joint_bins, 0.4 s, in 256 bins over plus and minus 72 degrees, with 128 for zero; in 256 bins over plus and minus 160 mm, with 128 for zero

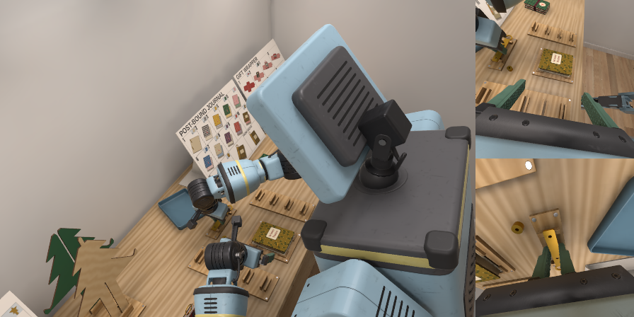R joints 81 10 -75 58 49 -99 -44, 566 -151 27, -1 -35 -94, 100 -1 -1, 17. L joints 52 27 -51 120 -114 74 -23, 367 -14 130, 0 -70 -71, -100 0 1, 110. Torso joints 472. Base. Camera 21 598 1056, 40 -66 -64, -89 -46 -7

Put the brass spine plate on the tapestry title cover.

130 133 129 140 129 122 128 0 128 128 128 128 128 128 128 255 128 128 128 128
